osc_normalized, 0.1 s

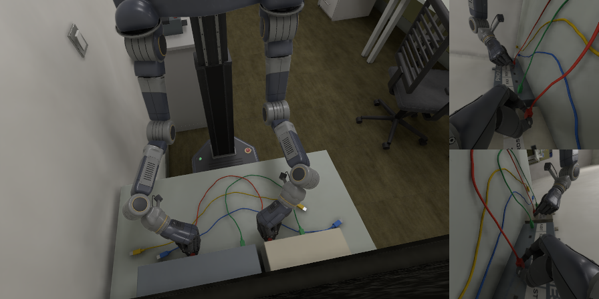R 631 -188 57, 65 4 -76, 1 100 6, 2, tips 16 35 124, 16 59 125, 7 45 63, -10 43 56, -22 42 51. L 631 71 58, 65 -5 -76, 0 100 -6, 2, tips 17 -34 124, 17 -59 125, 7 -45 63, -10 -43 56, -22 -41 51. Base. Camera 739 -53 812, -53 4 -84, 17 98 -6

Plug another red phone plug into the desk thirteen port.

[0.000, 0.000, 0.000, 0.000, 0.000, 0.000, 1.00, 0.000, 0.000, 0.000, 0.000, 0.000, 0.000, 0.000, 0.000, 0.000, 0.000, 0.000, 0.000, 0.000, 0.000, 0.000, 0.000, 0.000, 0.000, 0.000, 0.000, 0.000, 1.00, 0.000, 0.000, 0.000, 0.000, 0.000, 0.000, 0.000, 0.000, 0.000, 0.000, 0.000, 0.000, 0.000, 0.000, 0.000, 0.000, 0.000, 0.000]
